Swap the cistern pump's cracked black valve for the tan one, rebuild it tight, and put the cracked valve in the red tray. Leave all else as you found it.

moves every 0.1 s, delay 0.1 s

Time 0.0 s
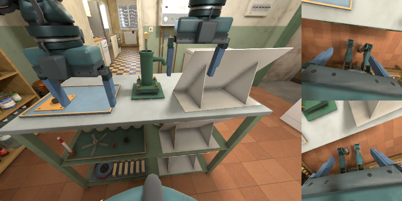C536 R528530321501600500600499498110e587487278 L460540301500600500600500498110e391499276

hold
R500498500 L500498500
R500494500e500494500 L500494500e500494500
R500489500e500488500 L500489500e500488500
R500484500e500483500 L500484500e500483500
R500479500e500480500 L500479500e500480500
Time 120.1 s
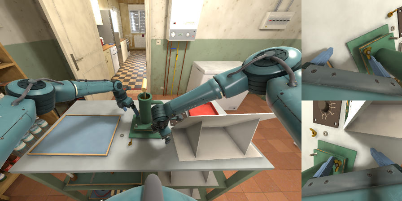C536 R514618335512594532542524413110e567522307 L467616376529596507578481440110e417540309

R505500492 L493500503
R507501485 L486500507
R502501481 L485500512
R495501482 L491500516
R488500487 L500500517
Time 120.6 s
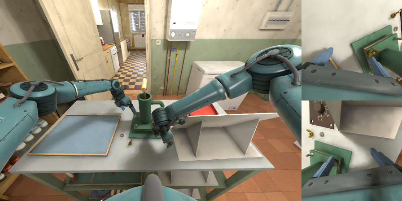C536 R515618330512594532541524412110e568521307 L462616379529596506578481440110e417542310

R486501491 L506500516
R483501493 L511501514
R482500498e484501502 L513501513
R485500507e485500501 L517501506
R488500514e490502501 L518500499
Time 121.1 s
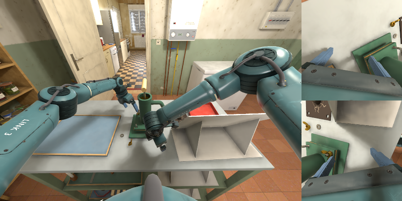C536 R507619327513594532541524412110e561522307 L466617386529596506578481440110e430548312

R496500516 L514500493
R502499516 L510500489
R507499514 L505500487e485487498
R511500510 L501500485e484488497
R512500507 L497501485
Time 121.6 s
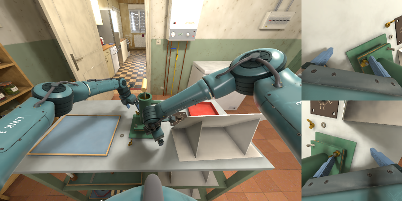C536 R506618333511594531543524413110e560523308 L471616383529595508579482441109e428544312

R514500506 L496501486
L496501487
hold
hold
R506498503 L499502492
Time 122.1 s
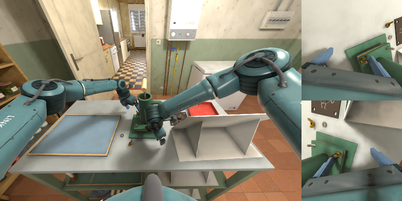C536 R507619334509594531545524414110e562522307 L471616381529595511581482444109e424542311

R502496502 L502501495
R499488502 L503498497
R499478501501505499494 L504493499
R504464498500511499500 L503487500
R510454494500518499485 L501483501500502500491
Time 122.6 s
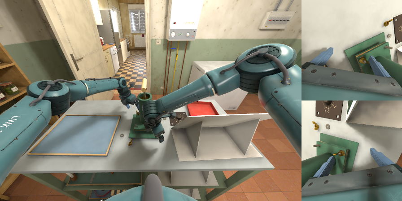C536 R506612334513594531540523412105e561520307 L472614382529596507578481441110e426543312

R516447494499524499500 L494484494501499501500
R519444492498529499490e512469485 L487486485502497502477
R520441491498531499500e511469483 L480487477504496502500
R519441491498530499491e510472482 L477489471505495502460e459471481
R519448495497531500500e508478485 L479495468505493502500e462476479
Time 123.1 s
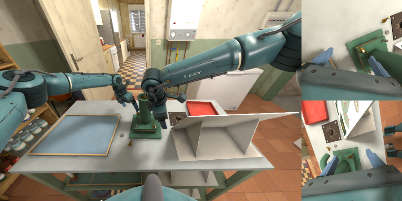C536 R516582331527594519494521402081e567505300 L466607375526596513581486444105e416534308

R517460499497531500495 L485503468504493502460e468488481
R515481508497533500500 L493514467504494502460e476497486
R512501516498533501495 L500522467504494503460e483503490
R510511520498533501500 L499524467504493503467e483510491
R510511520498533501495 L494522467504493502469e480515489
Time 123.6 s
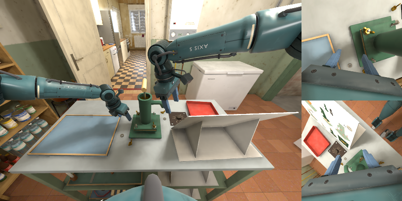C536 R524570334530595497440516422067e569500296 L461612357519595524588494453060e400528300

R509511520498534502500 L490520466504493502500e479515487
R508511520498533502495 L490518468504494503500e482517488
R509512522498533502500 L493512480e487513491
R508511522499533502495 L498504494501499500500
R508511521499533502500 L500500500
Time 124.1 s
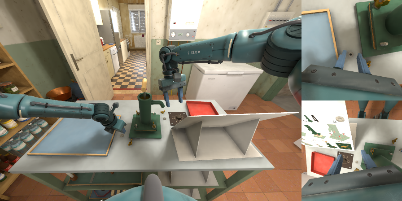C536 R528576345518595476405511472053e567508302 L456621343513594532592500462033e391535294

R508511521498533502495
R508511522498533502500
R506513522499533502497
R501520519500533502500
R496527516500533502497
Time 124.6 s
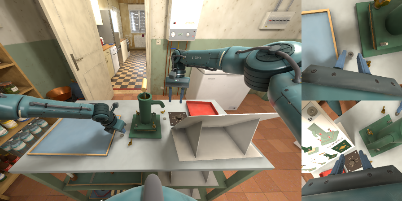C536 R532583356497595469406508534044e566519306 L457621343513594532592500462033e390536294

R492533515501534502500e507523505
R490537514502534502500
R489538513502533503500
R489538513502533503495
R489537514502534502500
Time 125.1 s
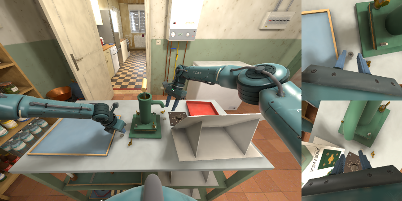C536 R527602364476595479444504583037e569531308 L456621343513594532592500462033e390536294

R489538515501534502500
R490538515502533502500
R491535513502531502500
R495521508501520502500e504511499
R498506503501507501497e503505500
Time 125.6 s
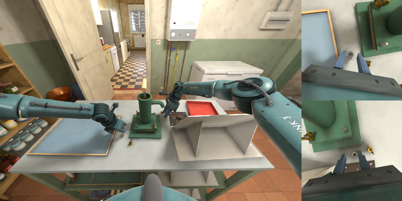C536 R522622371466594499500501600036e570540309 L457621343513594532592500462033e390536294

Re503502500
hold
hold
hold
R501500500
R503500500 L502500501 B500500502
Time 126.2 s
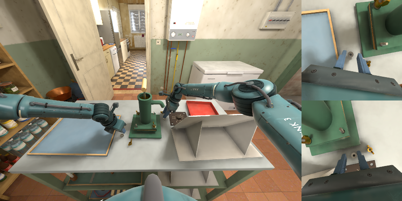C536 R521622371466594501503500600033e571541309 L457621343513594532592500462033e390536294

R505500499 L504500501500501500500 B500500504
R507500499500501500500 L506500502 B500500507
R509500499500502500500 L507500503500502500500 B500500509
R511500498500503500500 L509501503500502500500 B500500511
R514500497500503500500 L511501503500503500500 B500500512
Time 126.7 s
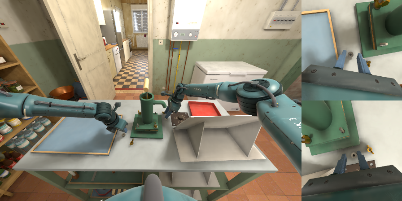C536 R525622371466594502505500600033e574541308 L459621344514594531592500460033e392536296

R516500497500503500500 L513500503500503500500 B500500514
R517500497499503500500 L514499504500503500500 B500500516
R518500496499503500500 L515500505500503500500 B500500518
R520500495500504500500 L516500505500504500500 B500500519
R521500494500504500500 L518500504500505500500 B500500521
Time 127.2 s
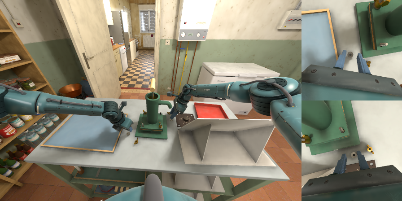C536 R534622369466594503511500599033e582539305 L467621346516594530589500455033e398536300

R522500494500504500500 L519500504500504500500 B500500522
R523500494500504500500 L519500504500504500500e517498510 B500500522
R523500494500505500500 L520500504500505500500 B500500523
R524501493500505500500 L521499504500505500500 B500500524
R523501492500505500500 L521500503500505500500 B500500524
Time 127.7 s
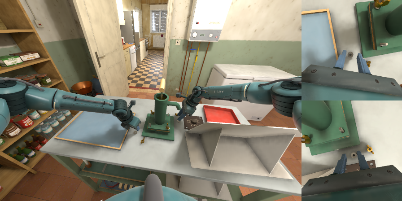C536 R546622366466594507519500598033e592536301 L477621348518594529585500447033e406536305

R524500491500505500500 L520500503500505500500 B500500524
R524500491499504500500 L520500502500505500500 B500500523
R523500491500504500500 L521500502500504499500 B500500523
R522500491500505500500 L521500502500504499500 B499500523
R521500490500505500500 L519500502500504500500 B499499523
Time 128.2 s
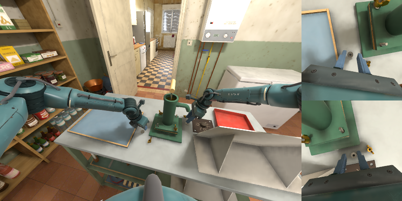C536 R559622361467594510528500596033e601534295 L489621350521594527580500440033e414538309

R520500490500504500500 L518500501501504500500 B500499521
R519500492500503500500e510494490 L518500500501504500500e515499506 B500500520
R517501492499503500500 L516500501500504500500 B500500518
R515499492500503500500 L514500501500504500500 B500500517
R515500492500504500500 L514500500500503500500 B500500516
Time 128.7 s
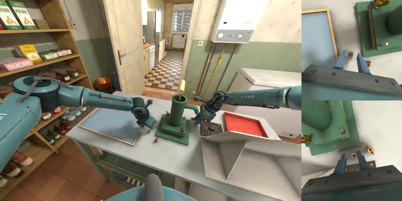C536 R569622356468594512534500594033e608531289 L498621350523594526575500434033e422539311

R513501493 L512500500500503500500 B500500514
R510500494500502500500 L510500500 B500500512
R509499495500502500500 L508500499500502500500 B500500510
R507500496 L507500499 B500500507
R505501497500501500500 L505500500 B500500505
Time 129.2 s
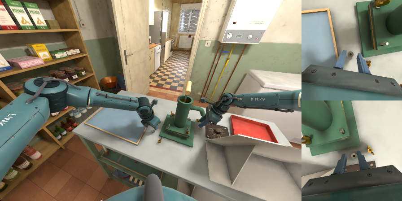C536 R575622353468594513539500592033e612530285 L504621350524594525572500430033e426540312

L503500500 B500500503
R501500500
hold
hold
R500502500 L500502500
R502510500e501509501 L499510500
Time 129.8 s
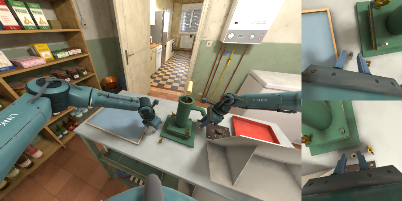C536 R576622352468594514539500592033e613530284 L505621350524594525572500430033e427540312

R504518500e502516501 L499519499500501500500
R505519500e502517501 L500519499
R503514501e501514501 L500514500
R501510500e501510500 L499509500
R500507500e500507501 L500507500
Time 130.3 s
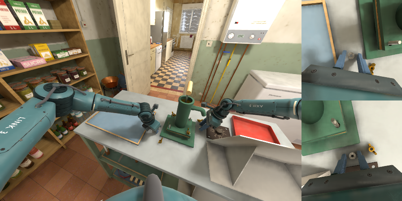C536 R577630352468594514539500592033e613537285 L504629350524594524571500430033e428544312

R501503500500501500500e501505500
hold
R500501500 L500501500
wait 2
R499500501
R499500501500500500495 L500500501500500499495
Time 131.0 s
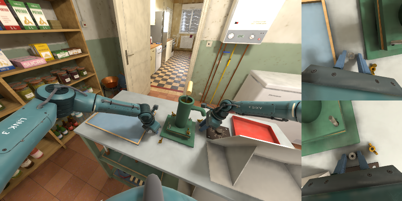C536 R578631352468594514540500592033e614539284 L504630350524594525571501430033e429546312

hold
hold
hold
R500500500500500500485 L501500500500500500485
hold
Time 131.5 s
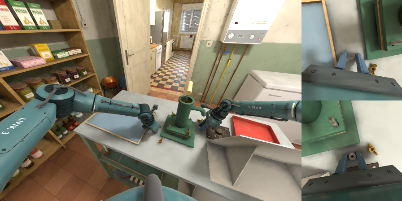C536 R577631352468594514540500592028e614539284 L504630350524594525571500430028e428546312

hold
hold
R500497501500499500500e502503498 L500498500
R499485501500498500490e505502495 L500489500500500500490
R499473500500495500500e506495493 L500479500
